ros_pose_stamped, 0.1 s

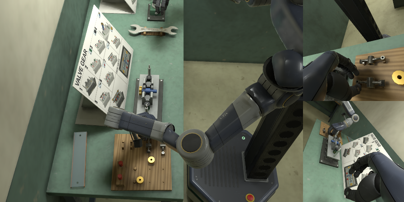R 432 -331 223, 12 27 -96, 37 88 29, 32, tips 15 24 124, 24 70 125, 6 70 125, -10 40 66, -21 39 59. L 463 181 38, -1 0 -100, 85 53 -1, 18, tips 15 -31 124, 23 -63 126, 6 -63 125, -10 -40 66, -21 -39 60. Base. Camera 417 814 1217, 3 -56 -83, -100 -5 0
right_pose: {position: {x: 0.4316, y: -0.3310, z: 0.2230}, orientation: {x: 0.194, y: 0.970, z: 0.146, w: 0.031}}
right_gripper: {position: 0.0316}
right_thumb: {thumb_x: 0.0150, thumb_y: 0.0236, thumb_z: 0.1245}
right_index: {index_x: 0.0237, index_y: 0.0703, index_z: 0.1255}
right_middle: {middle_x: 0.0061, middle_y: 0.0703, middle_z: 0.1253}
right_ring: {ring_x: -0.0097, ring_y: 0.0401, ring_z: 0.0665}
right_little: {little_x: -0.0213, little_y: 0.0389, little_z: 0.0591}
left_pose: {position: {x: 0.4625, y: 0.1813, z: 0.0377}, orientation: {x: -0.483, y: -0.876, z: 0.003, w: 0.001}}
left_gripper: {position: 0.0176}
left_thumb: {thumb_x: 0.0147, thumb_y: -0.0306, thumb_z: 0.1241}
left_index: {index_x: 0.0234, index_y: -0.0631, index_z: 0.1258}
left_middle: {middle_x: 0.0062, middle_y: -0.0631, middle_z: 0.1252}
left_ring: {ring_x: -0.0095, ring_y: -0.0401, ring_z: 0.0661}
left_little: {little_x: -0.0215, little_y: -0.0391, little_z: 0.0600}
base: {forward: 0.0000, left: 0.0000, turn_left: 0.000}

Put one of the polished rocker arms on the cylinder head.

right_pose: {position: {x: 0.4314, y: -0.3311, z: 0.2231}, orientation: {x: 0.194, y: 0.970, z: 0.145, w: 0.031}}
right_thumb: {thumb_x: 0.0151, thumb_y: 0.0234, thumb_z: 0.1245}
right_index: {index_x: 0.0238, index_y: 0.0703, index_z: 0.1251}
right_middle: {middle_x: 0.0061, middle_y: 0.0699, middle_z: 0.1254}
right_ring: {ring_x: -0.0098, ring_y: 0.0404, ring_z: 0.0662}
right_little: {little_x: -0.0210, little_y: 0.0389, little_z: 0.0595}
left_pose: {position: {x: 0.4633, y: 0.1815, z: 0.0294}, orientation: {x: -0.483, y: -0.876, z: 0.002, w: 0.000}}
left_thumb: {thumb_x: 0.0145, thumb_y: -0.0311, thumb_z: 0.1243}
left_middle: {middle_x: 0.0062, middle_y: -0.0634, middle_z: 0.1253}
left_little: {little_x: -0.0210, little_y: -0.0390, little_z: 0.0597}
base: {forward: 0.0001, left: 0.0000, turn_left: 0.000}
